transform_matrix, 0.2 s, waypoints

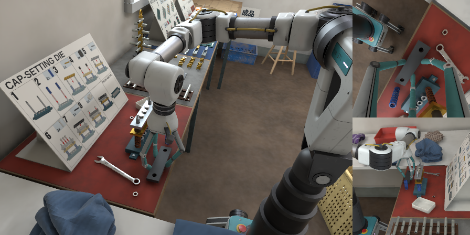R 445 61 19, 0 0 -100, 100 0 0, 49, tips 0 -23 199, 26 22 200, -27 22 200. Base. Camera 313 575 597, 15 -79 -60, -96 -25 9
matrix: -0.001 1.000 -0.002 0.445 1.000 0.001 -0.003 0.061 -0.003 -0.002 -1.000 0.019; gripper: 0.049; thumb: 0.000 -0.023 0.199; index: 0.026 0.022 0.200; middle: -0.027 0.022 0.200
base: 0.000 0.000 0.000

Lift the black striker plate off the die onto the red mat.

matrix: -0.001 1.000 -0.001 0.444 1.000 0.001 0.001 0.061 0.001 -0.001 -1.000 0.013; gripper: 0.033; thumb: 0.000 0.002 0.190; index: 0.026 0.007 0.199; middle: -0.028 0.008 0.199
